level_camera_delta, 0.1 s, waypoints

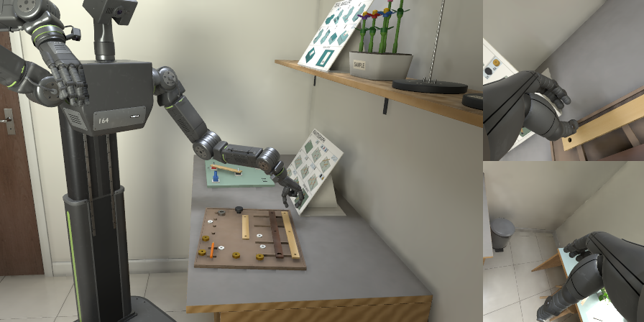R -357 127 816, 0 100 0, 75 0 -67, 81, tips 13 -10 103, 18 89 104, 3 90 105, -11 90 102, -24 88 86. L 205 582 1313, 0 100 0, -99 0 -15, 25, tips 13 -22 104, 20 -58 105, 5 -60 104, -8 -34 54, -18 -33 49. Base. Camera 657, 1 30 95, 100 -3 0

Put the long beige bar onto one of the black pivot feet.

R500500500500500500500 L487504427499504500510t500506501i500496501m500497501r500500502l500500501 B500500500
